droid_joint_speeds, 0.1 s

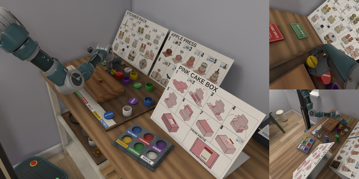R joints 25 25 -21 76 28 -55 2, 627 -217 27, 0 -1 -100, 98 17 0, 42, tips 15 15 124, 24 72 126, 6 72 125, -10 40 62, -21 40 57. Torso joints 801. Base. Camera -353 -976 812, 68 42 -60, 53 -85 1

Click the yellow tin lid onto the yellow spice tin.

[0.14, 0.23, 0.09, 0.29, 0.28, -0.40, -0.11, 0.72, 0.000, 0.000, 0.000, 0.000, 0.000, 0.000, 0.000, 0.000, 0.000, 0.000, 0.000, 0.000, -0.006, 0.000, -0.016, 0.000, 0.000, 0.000, 0.00]
